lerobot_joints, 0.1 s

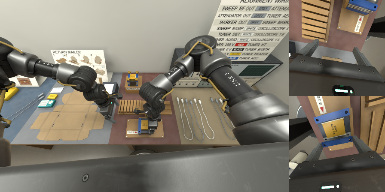R joints 91 1 -115 127 -69 -14 127, 326 -63 92, 0 0 -100, 100 -8 0, 95. L joints 99 29 -121 126 -51 -8 87, 404 151 123, -2 -21 -98, -100 8 0, 110. Torso joints 783. Base. Head -4 54. Camera 123 -5 669, 58 -5 -81, -8 -100 0
{"right_j1.pos": 91.5, "right_j2.pos": 1.3, "right_j3.pos": -115.0, "right_j4.pos": 127.0, "right_j5.pos": -68.8, "right_j6.pos": -13.7, "right_j7.pos": 127.4, "right_grip.pos": 87, "left_j1.pos": 99.5, "left_j2.pos": 28.6, "left_j3.pos": -121.2, "left_j4.pos": 125.7, "left_j5.pos": -51.1, "left_j6.pos": -7.6, "left_j7.pos": 86.7, "left_grip.pos": 100, "t1.pos": 783.1, "forward.pos": 0.0, "left.pos": 0.0, "turn_left.pos": 0.0, "pan.pos": -4.4, "tilt.pos": 54.1}

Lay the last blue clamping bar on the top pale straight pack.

{"right_j1.pos": 90.7, "right_j2.pos": 1.2, "right_j3.pos": -115.3, "right_j4.pos": 126.3, "right_j5.pos": -68.8, "right_j6.pos": -14.2, "right_j7.pos": 126.8, "right_grip.pos": 76, "left_j1.pos": 99.5, "left_j2.pos": 28.6, "left_j3.pos": -121.2, "left_j4.pos": 125.6, "left_j5.pos": -51.1, "left_j6.pos": -7.6, "left_j7.pos": 86.7, "left_grip.pos": 100, "t1.pos": 783.1, "forward.pos": 0.0, "left.pos": 0.0, "turn_left.pos": 0.0, "pan.pos": -4.4, "tilt.pos": 54.1}
